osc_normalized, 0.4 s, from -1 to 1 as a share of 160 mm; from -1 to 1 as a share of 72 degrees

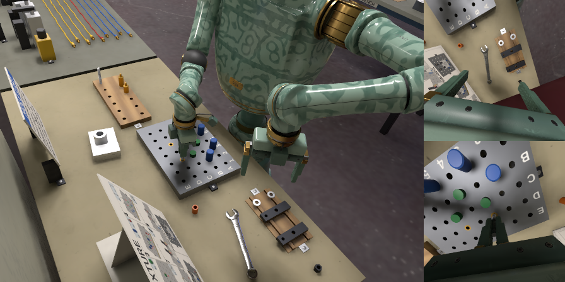R 389 25 927, 1 0 -100, 42 91 0, 8. L 386 333 1106, -1 1 -100, -65 76 1, 110. Base. Camera 871 563 1681, -54 -47 -69, -72 68 10

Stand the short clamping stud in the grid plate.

[0.001, 0.001, -0.002, 0.008, -0.003, -0.443, 0.63, 0.000, 0.000, 0.000, 0.000, 0.000, 0.000, -1.00, 0.000, 0.000, 0.000]
